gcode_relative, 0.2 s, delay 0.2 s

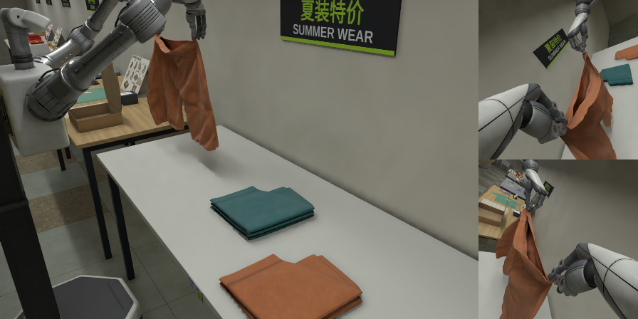R 668 -137 1394, 9 10 -99, 66 74 14, 0, tips 21 60 129, 31 62 138, 5 46 130, -11 49 129. L 666 214 1395, 9 -10 -99, -64 76 -14, 0, tips 17 -40 135, 26 -53 135, 9 -55 136, -11 -51 132. Base. Camera -158 -1598 1587, 52 75 -40, 81 -58 -4

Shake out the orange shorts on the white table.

T1 G91 G1 X2.8 Y2.6 Z-1.2 A-0.1 B0.1 C0.0 S0.0
T2 G91 G1 X2.8 Y2.5 Z-1.8 A-0.1 B0.1 C0.0 S0.0
M100 (base) 26.1 26.1 0.0
